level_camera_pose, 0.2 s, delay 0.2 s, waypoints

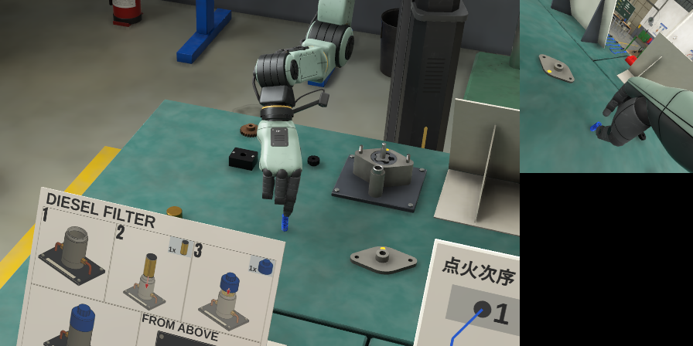R 74 1030 1394, 1 100 -5, 3 -5 -100, 13, tips 19 34 149, 21 78 150, 8 53 90, -13 48 80. Base. Camera 1099, 1 57 82, 100 -2 0
R519757598501600495503495400013t500500500i500500500m500500500r500500500 B500500500

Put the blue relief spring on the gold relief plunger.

R519759598500600494503494400013i500499500
